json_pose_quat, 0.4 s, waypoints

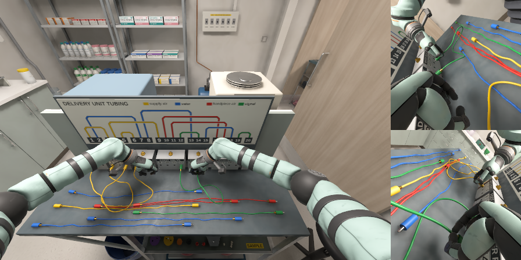R 482 -8 47, 0 0 -100, 5 100 0, 0, tips 15 31 90, 16 45 92, 6 38 52. L 472 213 61, -1 0 -100, -14 99 0, 6, tips 15 -26 91, 15 -53 92, 5 -36 62. Base. Head 0 38. Camera 95 1 641, 77 0 -64, 0 -100 0
{"right": {"position": [0.482, -0.008, 0.047], "rotation": [0.000, 0.024, 1.000, 0.000], "gripper": 0.000, "thumb": [0.015, 0.031, 0.090], "index": [0.016, 0.045, 0.092], "middle": [0.006, 0.038, 0.052]}, "left": {"position": [0.472, 0.213, 0.061], "rotation": [0.003, 0.070, -0.998, 0.001], "gripper": 0.006, "thumb": [0.015, -0.026, 0.091], "index": [0.015, -0.053, 0.092], "middle": [0.005, -0.036, 0.062]}, "base": [0.000, 0.000, 0.000], "head": [0.000, 0.662]}

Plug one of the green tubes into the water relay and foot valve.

{"right": {"position": [0.486, -0.009, 0.044], "thumb": [0.016, 0.036, 0.088], "index": [0.017, 0.041, 0.089], "middle": [0.006, 0.037, 0.053]}, "left": {"gripper": 0.007, "thumb": [0.015, -0.025, 0.091], "middle": [0.005, -0.036, 0.063]}, "head": [-0.001, 0.660]}
